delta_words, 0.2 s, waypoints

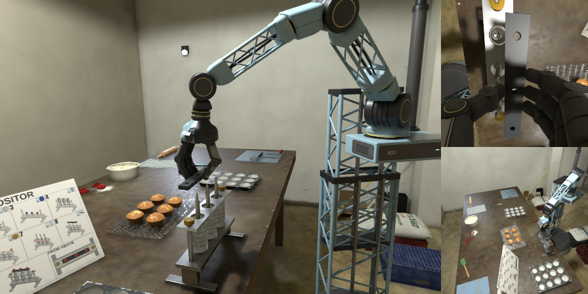R -81 265 905, -9 99 5, -94 -11 34, 26, tips 0 -26 175, 30 24 178, 0 24 177, -30 24 177. Base. Camera 566, -1 20 98, 100 3 0

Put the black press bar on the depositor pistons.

R right 12 down 3 near 4 close 15t500519493i500489497m500490497r500489496 B500500500
